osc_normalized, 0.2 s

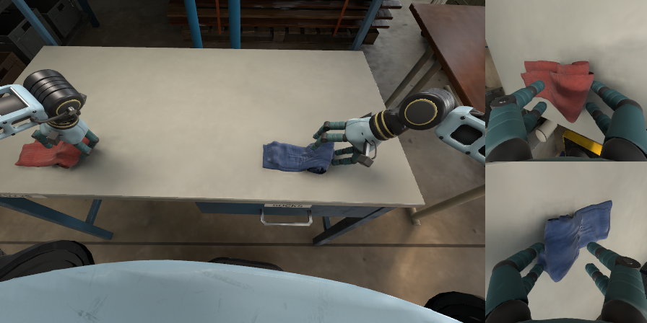R 456 -177 868, 11 50 -86, 20 84 51, 61, tips 18 -39 131, 19 38 131, -19 38 131, -19 -44 131. L 388 511 867, 0 51 -86, -1 -86 -51, 66, tips 18 43 131, 19 -39 131, -19 -39 131, -19 40 131. Base. Head 7 60. Camera 120 8 1346, 49 6 -87, 12 -99 0

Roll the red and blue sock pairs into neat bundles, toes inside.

[0.000, -0.004, 0.063, -0.182, 0.034, 0.001, 0.05, 0.000, 0.027, -0.001, 0.000, -0.044, 0.001, 0.000, -0.038, -0.002, 0.000, 0.085, 0.001, -0.003, 0.002, 0.063, -0.178, -0.003, -0.002, -0.09, 0.000, -0.039, 0.000, 0.000, 0.000, 0.000, 0.000, 0.007, -0.001, 0.000, -0.013, -0.001, 0.000, 0.000, 0.000, 0.000, 0.000]
